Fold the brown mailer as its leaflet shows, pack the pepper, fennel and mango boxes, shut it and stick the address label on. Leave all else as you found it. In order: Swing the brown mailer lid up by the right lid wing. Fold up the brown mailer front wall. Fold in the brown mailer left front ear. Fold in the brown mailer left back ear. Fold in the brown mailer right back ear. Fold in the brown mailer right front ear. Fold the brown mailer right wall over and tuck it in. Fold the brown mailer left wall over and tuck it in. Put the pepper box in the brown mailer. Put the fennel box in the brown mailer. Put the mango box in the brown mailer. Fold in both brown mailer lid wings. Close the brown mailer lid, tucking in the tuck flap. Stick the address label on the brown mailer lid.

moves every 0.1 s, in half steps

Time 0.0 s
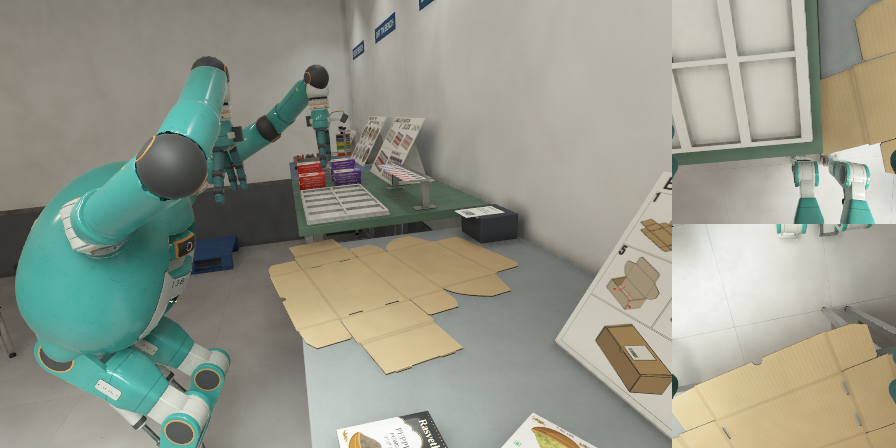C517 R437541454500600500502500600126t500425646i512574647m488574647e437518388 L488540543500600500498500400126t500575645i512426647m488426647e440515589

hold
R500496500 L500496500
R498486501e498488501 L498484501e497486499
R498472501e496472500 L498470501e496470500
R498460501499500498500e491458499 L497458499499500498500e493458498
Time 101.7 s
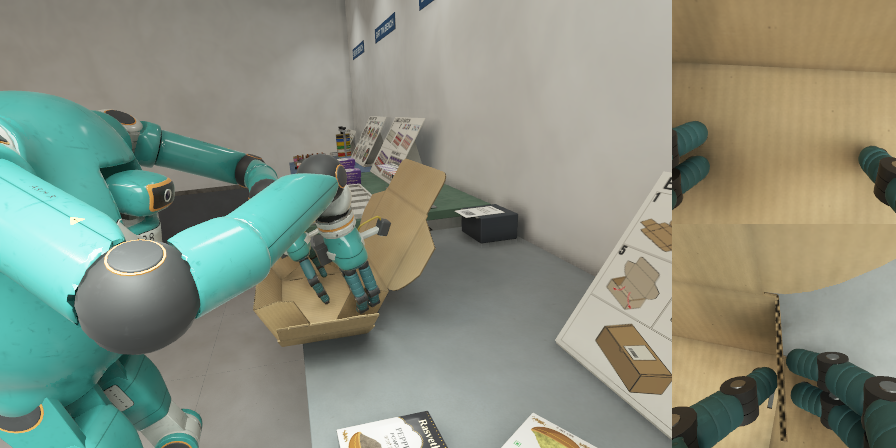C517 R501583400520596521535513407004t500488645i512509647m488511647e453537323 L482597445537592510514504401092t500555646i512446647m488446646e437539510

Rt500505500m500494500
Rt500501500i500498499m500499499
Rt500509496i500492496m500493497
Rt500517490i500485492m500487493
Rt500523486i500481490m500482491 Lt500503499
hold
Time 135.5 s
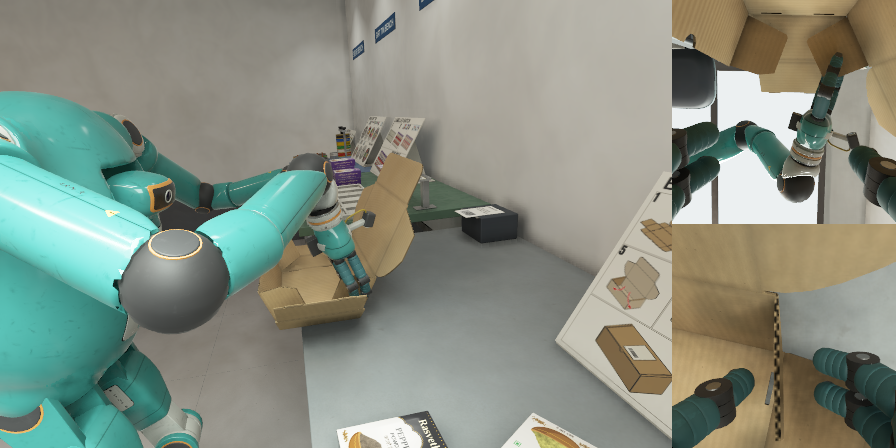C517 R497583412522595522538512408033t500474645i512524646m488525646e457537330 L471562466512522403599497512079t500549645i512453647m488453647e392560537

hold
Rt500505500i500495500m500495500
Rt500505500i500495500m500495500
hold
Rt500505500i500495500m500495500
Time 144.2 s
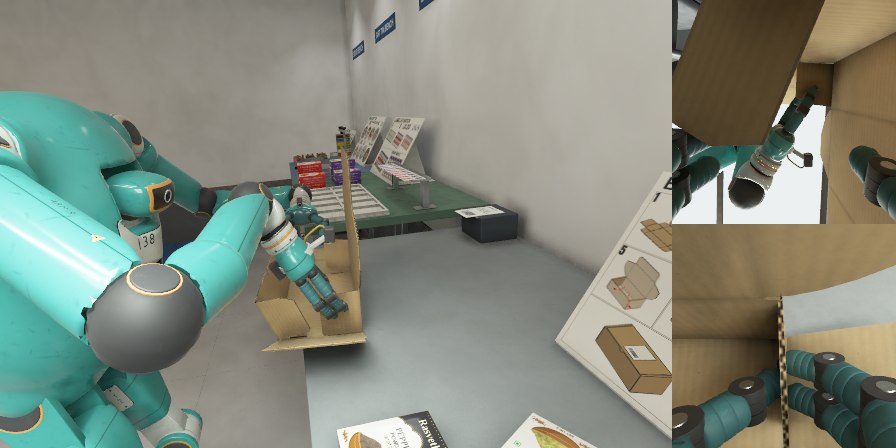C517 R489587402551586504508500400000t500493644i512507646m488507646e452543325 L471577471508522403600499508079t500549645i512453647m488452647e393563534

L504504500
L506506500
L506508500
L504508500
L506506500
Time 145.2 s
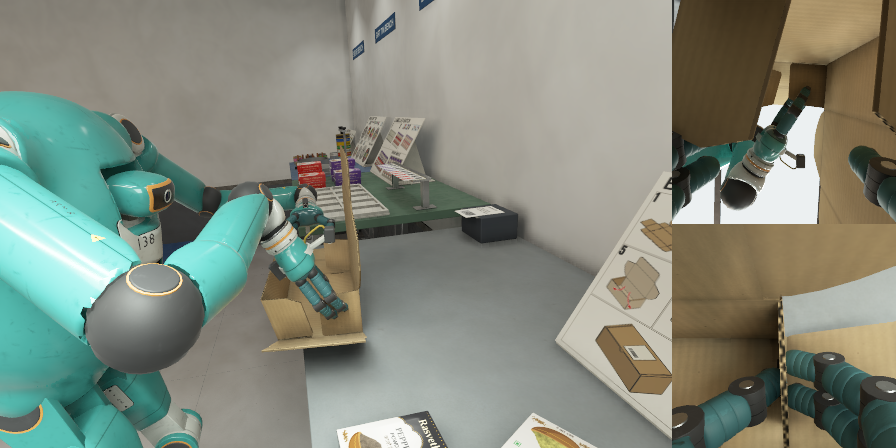C517 R489587402551586504508500400000t500493644i512507646m488507646e452543325 L475577471508522403600500508080t500549645i512451646m488452647e396562532

L517506500i500503500
L517506500
L517506500
L517508500
Ri500483492 L515508500
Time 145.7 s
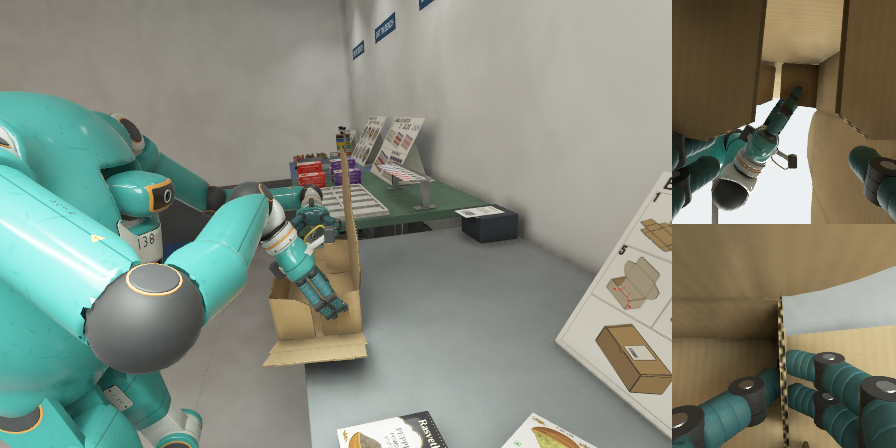C517 R489587402551586504508500400000t500493644i512507646m488507646e452543325 L479578471508522403600500508079t500549645i512452646m488452647e401562531

L513508501502498499500i500503501
L510510503501498502500
L507512502500498506500
L505512502500498511500
L503512503500496511500i500504500
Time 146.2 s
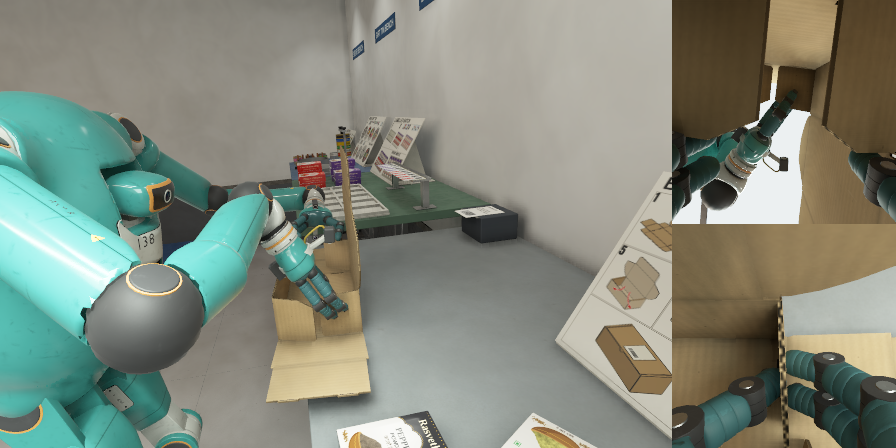C517 R489587402551586504508500400000t500493644i512507646m488507646e452543325 L481579471508522403599507510079t500549645i512452647m488452647e402561530

L503512503499496509500
L503510503501498508500
hold
L501512502
hold
Lt500502500i500501500
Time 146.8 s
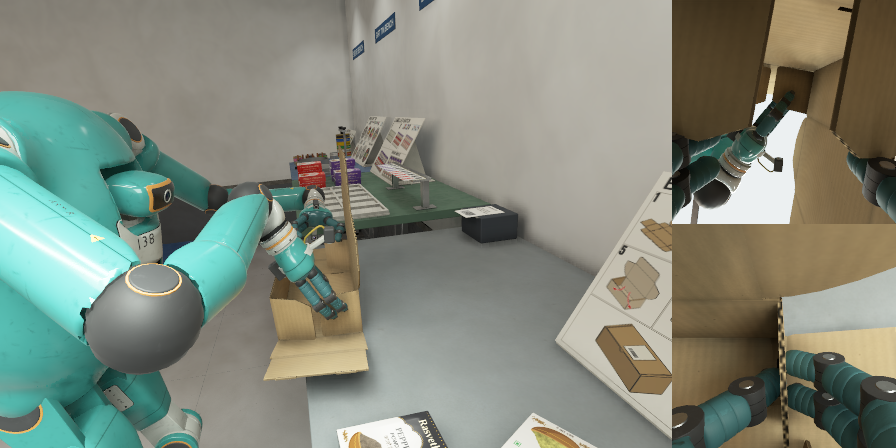C517 R489587402551586504508500400000t500493644i512507646m488507646e452543325 L481579471509523403599510511077t500548645i512454647m488452647e402561530

Rt500515492i500487494m500485492 L501512502500500504500
Rt500505498i500495499m500495498
Rt500499500i500501500m500501500 Lt500502500i500500501
Rt500498500i500502500m500502500 Li500499500
Rt500497500i500503500m500503500 Lt500503500
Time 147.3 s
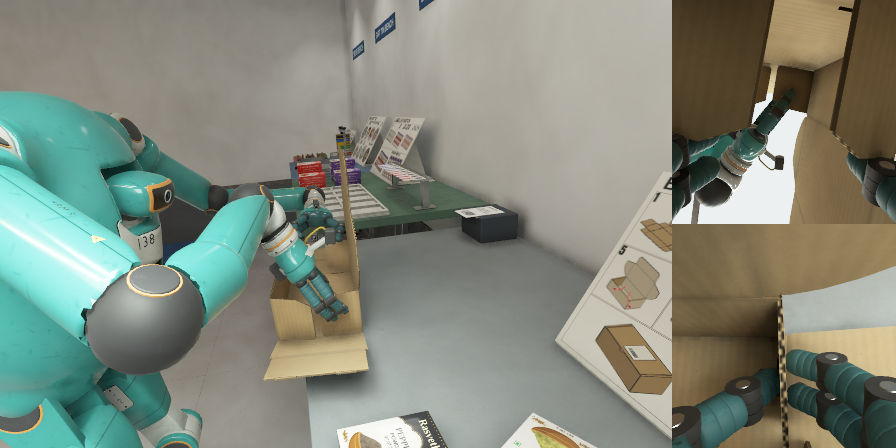C517 R489588402550587504508500400001t500490645i512509646m488509646e452544325 L481579471509522403599510511078t500548645i512453647m488452647e402561530

Rt500496500i500504500m500504500
Rt500486500i500513500m500513500
Rt500482500i500517500m500517500
Rt500485501 Lt500504500
hold
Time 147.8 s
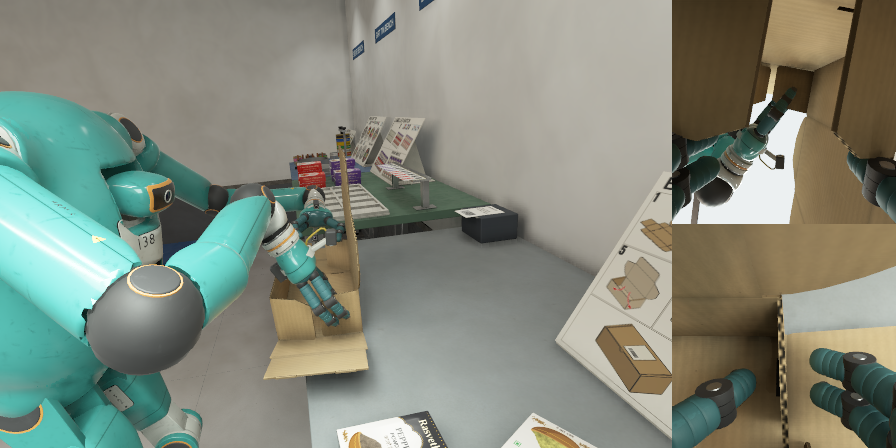C517 R489588402550587504508500400035t500473645i512525646m488525646e452544325 L481579471509522403599510511078t500548645i512453647m488452647e402561530

hold
Rm500502500
Lt500504500
hold
R500500500
R494488500
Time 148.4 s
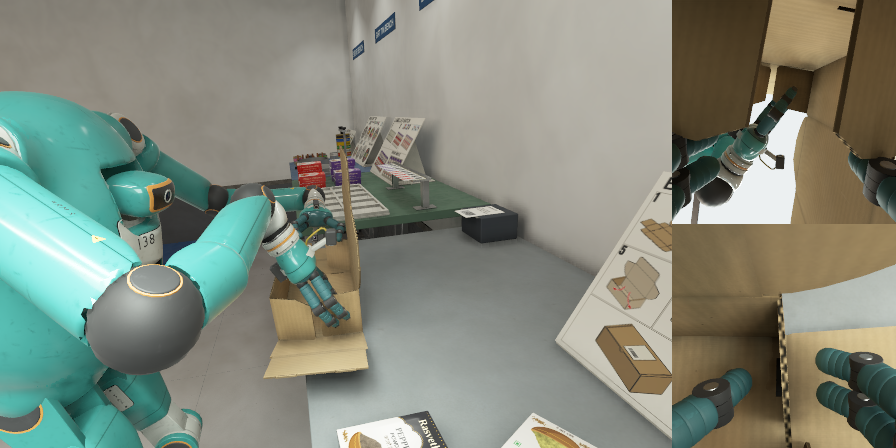C517 R489588402550587504508500400039t500472645i512527646m488527646e452544325 L481579471509522403599510511079t500549646i512453647m488452647e402561530

R487474499502500499500
R478458498503502501500 Lt500504500
R472448494507506506500 Li500500499
R480456487520516512500
R489472478529526519500
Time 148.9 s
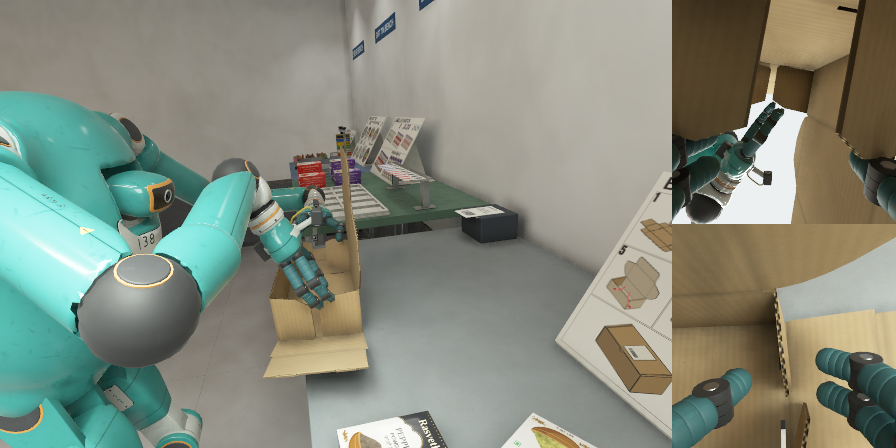C517 R484577400547588508502508400039t500472645i512527646m488528646e452540322 L481579471509522403599510511079t500549646i512453646m488452647e402561530

R495482476534532521500 L500512500
R498486477537532522500 Li500500501
R499488477535532523500 Lt500503500
R499488475535532523500
R499488475537532522500e455516462
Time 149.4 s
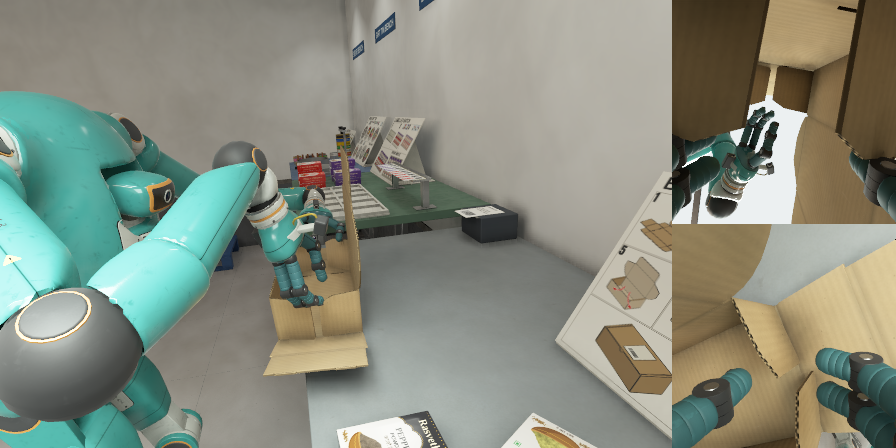C517 R482572394532591526469536412039t500472645i512527646m488528646e443542311 L481579471509522403599510511080t500549646i512452647m488452647e402561530

R499488475534530521500
R500492478532530522500
R501496480532532526500 Li500501500
R502504482527532530500
R503510486524532534500 Lt500502500
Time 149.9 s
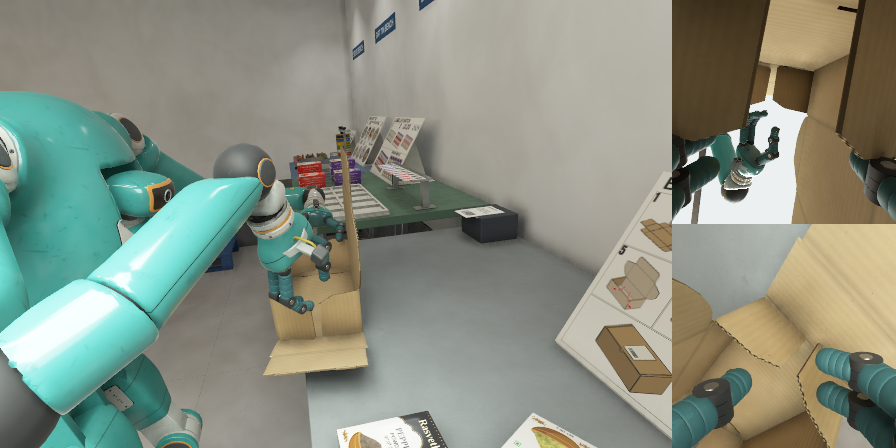C517 R481570388521587544435547440039t500472645i512527646m488528646e432546303 L481579471509522403599510511080t500549646i512452647m488452647e402561530

R502514488523532536500 Li500502500
R502516488521530537500
R504518488518530536500
R505518490518530536500
R503518490521530537500 Lt500502499
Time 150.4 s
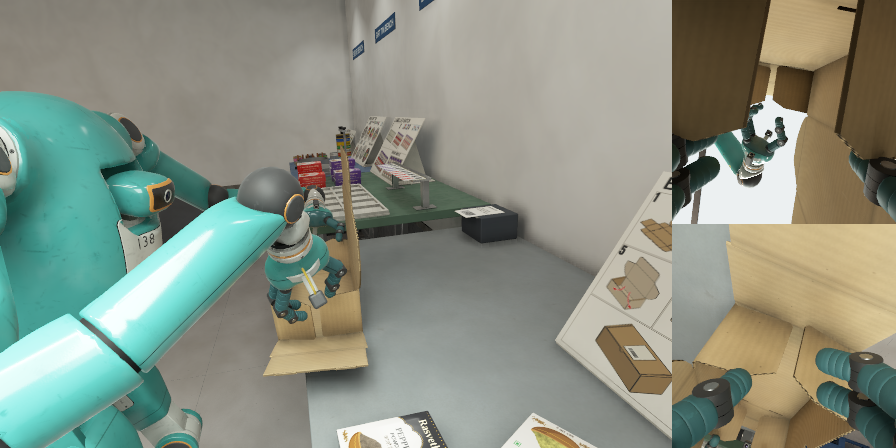C517 R482574385507582557409528471039t500472645i512527646m488528646e428551303 L481579471509522403599510511080t500549646i512452647m488452647e402561530

R502520488521530537500
R503524492521530537500
R502530499518528534500
R500536511511518522500 Lt500502500
R500538522
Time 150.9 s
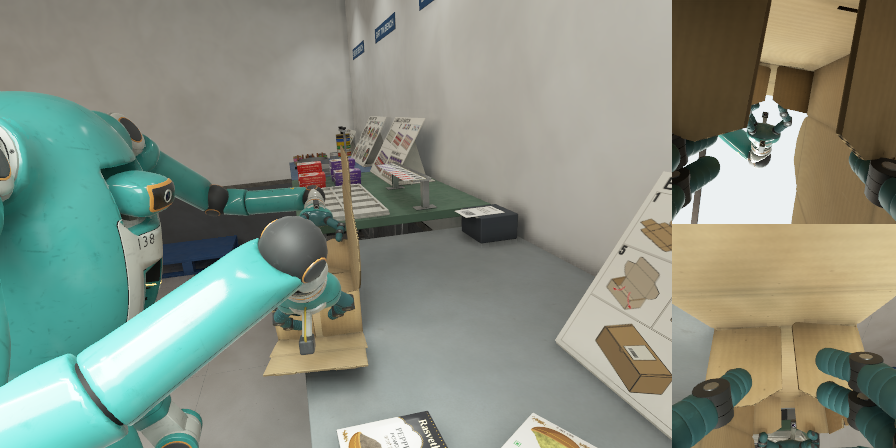C517 R482581385498572569400501497039t500472645i512527646m488528646e423557304 L481579471509522403599510511079t500549645i512452647m488452647e402561530

R500524517
R500508506500500500500 Lt500502501
R500502500
hold
hold
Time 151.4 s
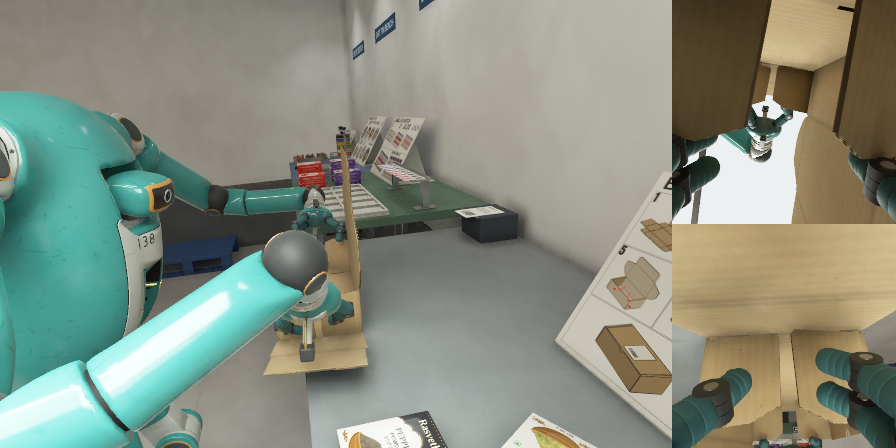C517 R481584387498572570400500498039t500472645i512527646m488528646e422559306 L481579471509522403599510511079t500549646i512452647m488452647e402561530

hold
hold
R503502501e500506506
hold
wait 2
R501502508t500491500i500509500m500509500
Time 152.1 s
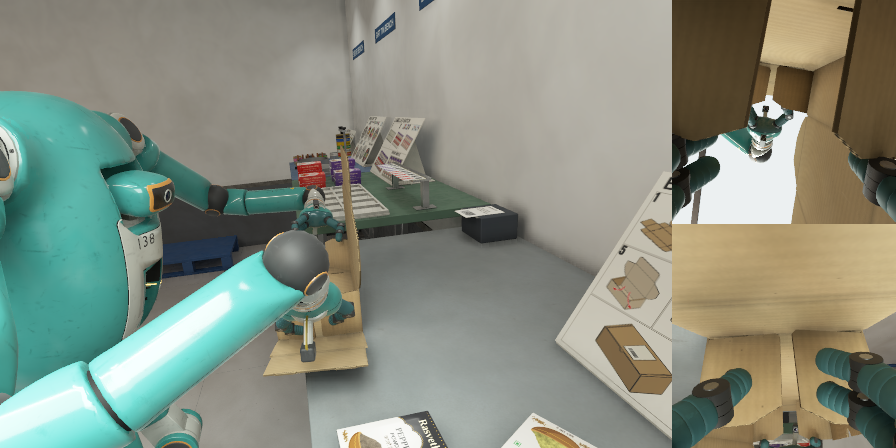C517 R482584387498572570400500498039t500472645i512527646m488528646e422560306 L481579471509522403599510511079t500549646i512452647m488452647e402561530

R501504519t500483500i500517500m500517500
R501506525t500476500i500525500m500524500
R500506528m500519500 Lt500502499
R501510530i500512500
R502514532
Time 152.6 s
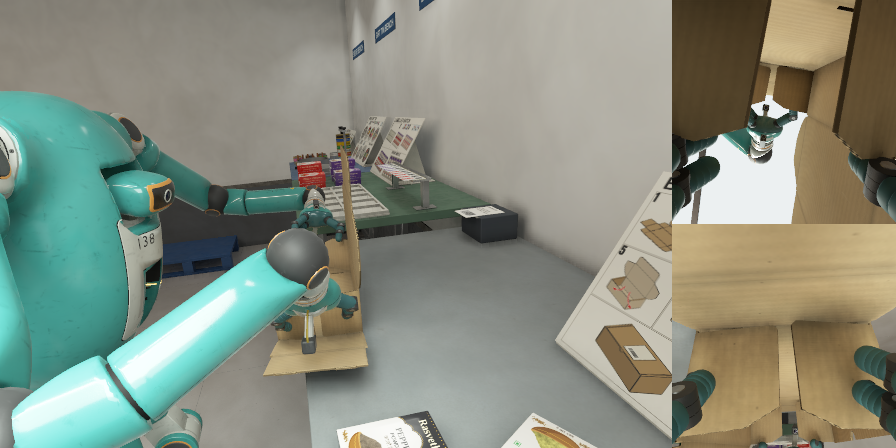C517 R481586394498572569400500497087t500448646i512551646m488551647e424561310 L481579471509522403599510511079t500549645i512452647m488452647e402561530

R500516532
R501514534t500499500
R501514534 Lt500503500
R501512534
R501508534
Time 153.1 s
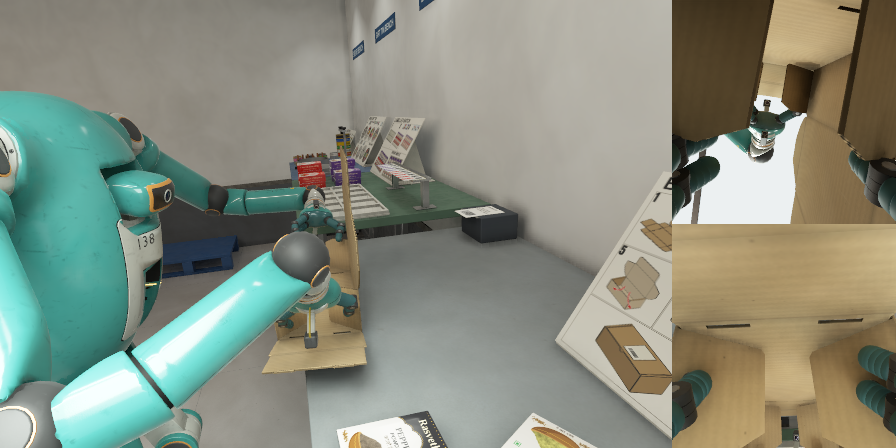C517 R481589402498572569400500498089t500447646i512553647m488552646e427564315 L481579471509522403599510511079t500549645i512453647m488452647e402561530

R500502532 Lt500503501
R501500530
R500500528t500498500
R501502523m500502501 Lt500502500
R502500521
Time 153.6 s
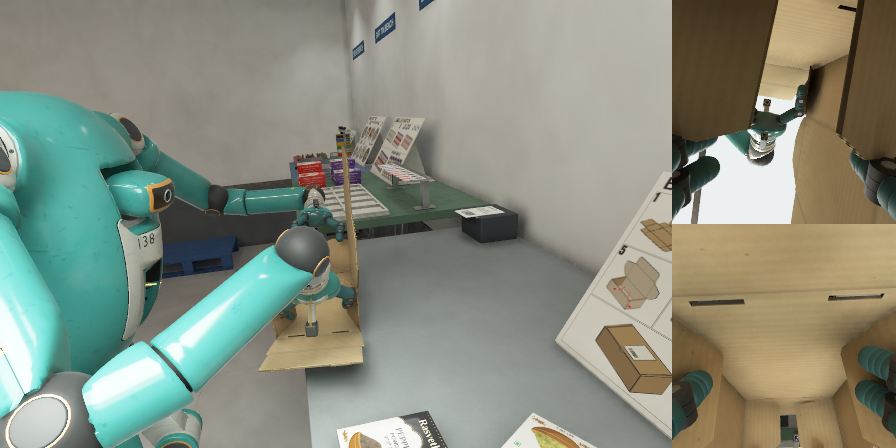C517 R481590409498572570400500497089t500447646i512553647m488552647e429565319 L481579471509522403599510511080t500550646i512453647m488452647e402561530

R501500514 Lt500501500
R500502511t500498500m500501500
R500502506
hold
R503500497t500498499m500501499 Lt500500499
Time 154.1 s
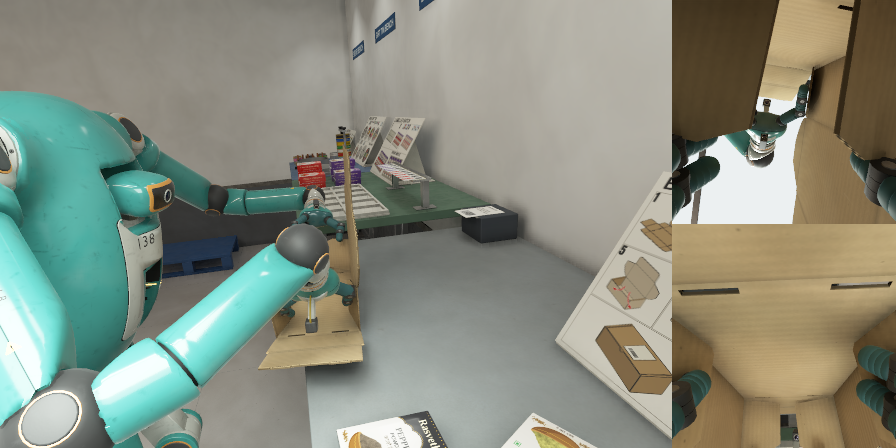C517 R481590412498572570400500498090t500446646i512553647m488553647e430566320 L481579471509522403599510511080t500550646i512453647m488452647e402561530

R503500492
R503502486m500501499
R501502480
R501502476 Lt500500501i500501501
R501500474
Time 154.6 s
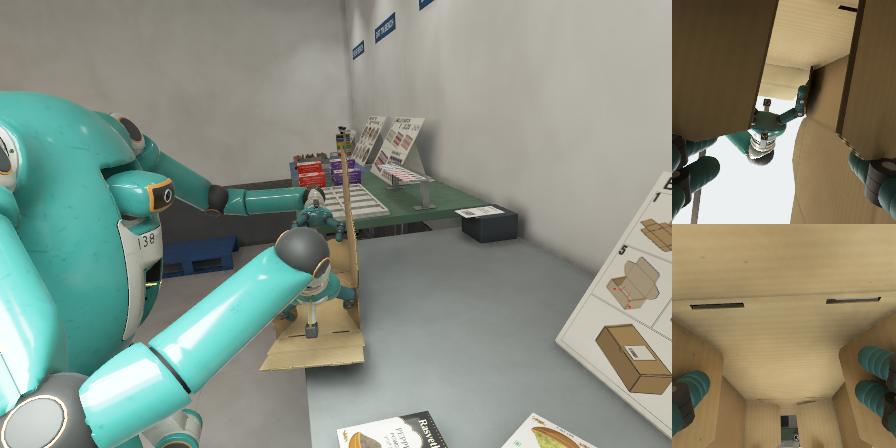C517 R481590407498572570400500498090t500446645i512553647m488552647e428565318 L481579471509522403599510511079t500548645i512452647m488452647e402561530

R502500471
R502498471t500499500m500502499 Li500502500
R502494471e489496487
R501490470m500503500e490496487 Lt500502500
R502488467
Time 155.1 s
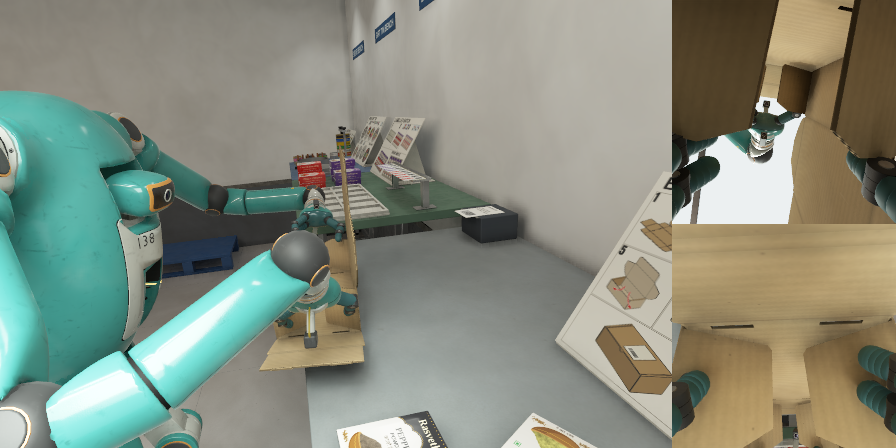C517 R481588399498572570400500497091t500445645i512553647m488553646e426563313 L481579471509522403599510511078t500547646i512453647m488452647e402561530

R501488463m500501500 Lt500503500
R502484461t500501500m500499500
R504484455m500498500
R502478450
R503472447 Lt500504499i500501499
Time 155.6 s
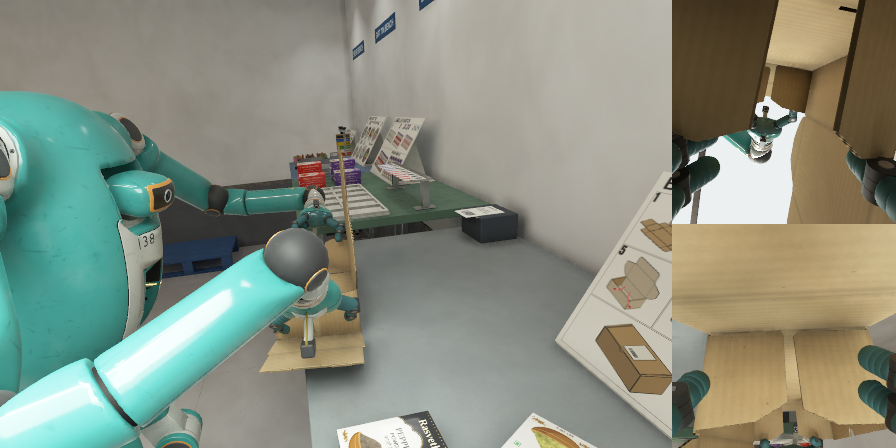C517 R481583387499572570400500498090t500446645i512553647m488554646e423559306 L481579471509522403599510511078t500547646i512453647m488452647e402561530

R501480465
hold
hold
hold
Li500500501
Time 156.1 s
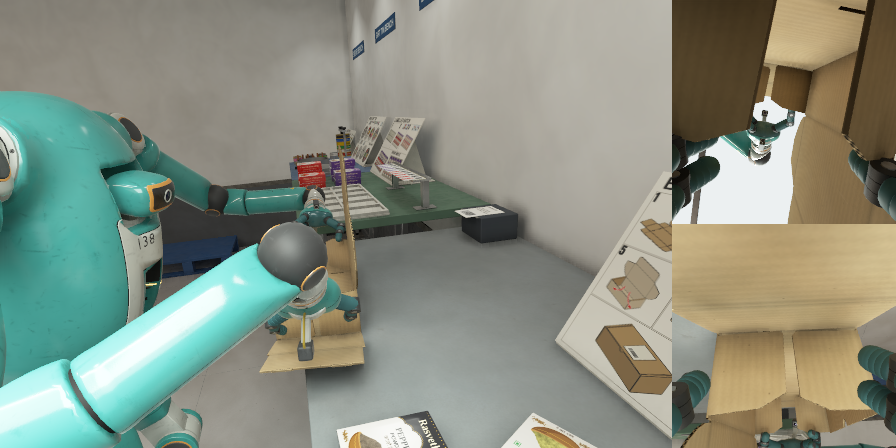C517 R482581383498572569400500497090t500446645i512553647m488553646e422557304 L481579471509522403599510511079t500549645i512453646m488452647e402561530

R502500499499498498500t500504500i500496500m500495500 Lt500503500
R498498494497494493500t500512500i500488500m500487500 Lt500503501
R492492490494488485500i500488500m500487500
R488486485492480473500t500509500i500488500m500487500
R484482481491472465500t500505500i500488500m500488500
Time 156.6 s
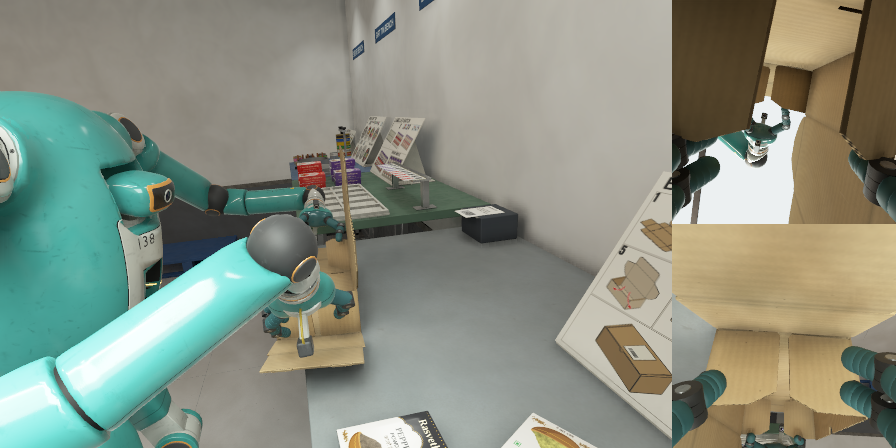C517 R480579381501575567401512488067t500457645i512541647m488541646e420555301 L481579471509522403599510511079t500549646i512452647m488452647e402561530

R480480478487470462500t500504500i500495500m500495500 Lt500503500
R482480477487470462500t500505500i500495500m500495500
R482482477489470461500i500496500m500497500e472488479
R480482478489470461500t500505500
R480482478487472462500t500505500 Li500501500
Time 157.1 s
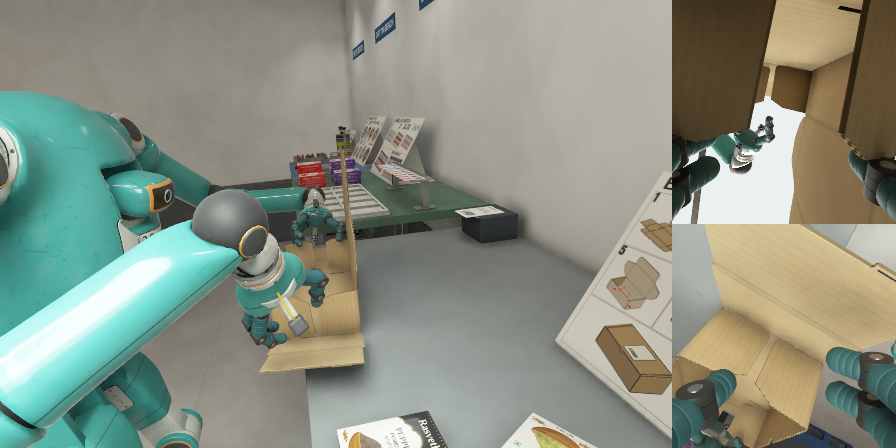C517 R475574374512579560420543459053t500463645i512533647m488533646e413551294 L481579471509522403599510511079t500549646i512452647m488452647e402561530

R480480478487472462500t500501500i500499500m500500501
R480482478487470462500t500504500i500496500m500496500 Lt500503499
R480484478488470464500t500502500i500499500m500499500 Li500501499
R484490476487472462500t500505499i500497499m500497499
R484500476485472463500t500501500i500502500m500501500
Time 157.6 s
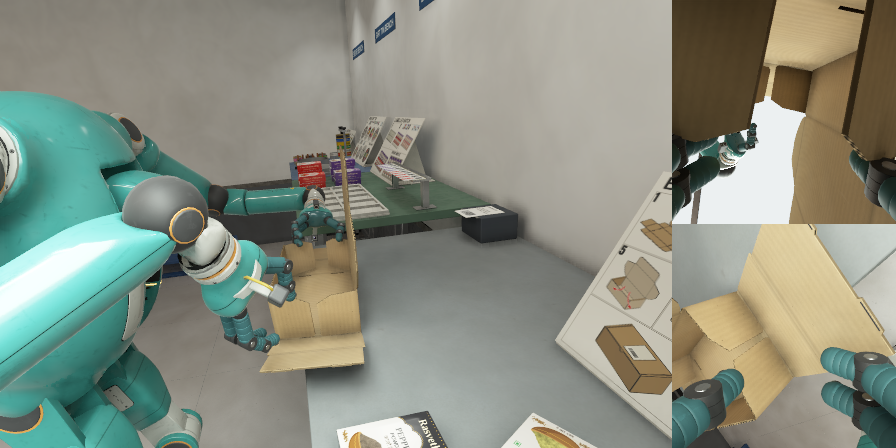C517 R470569367526579556454561435046t500467645i512530647m488531646e402546288 L481579471509522403599510511079t500549645i512453646m488452647e402561530

R484512476483472462500i500502500
R486518475483474462500
R486522475483476462500 Lt500502500
R486522475482476460500 Li500500501
R484522476482474460500
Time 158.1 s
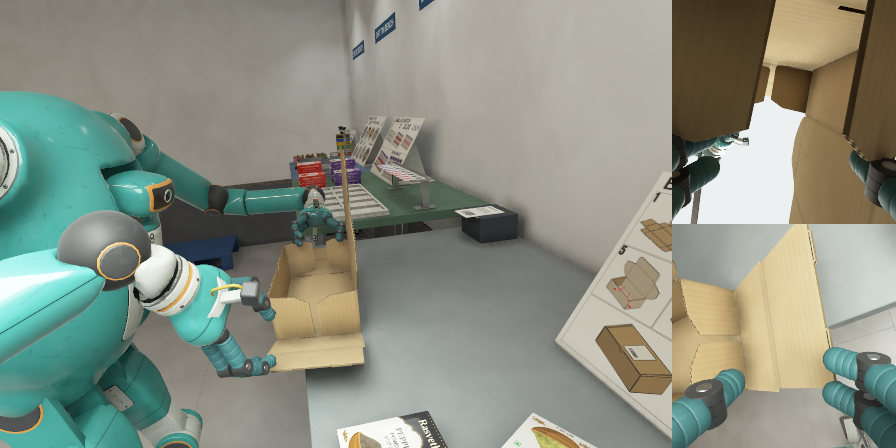C517 R466573360542575552495559419047t500467645i512532647m488531647e384547286 L481579471509522403599510511079t500549645i512453646m488452647e402561530

R483522474481474462500 Li500500501
R485522474481474462500
R488524475483476462500
R489534477482476460500 Lt500502501
R488546481483474462500 Lt500501501
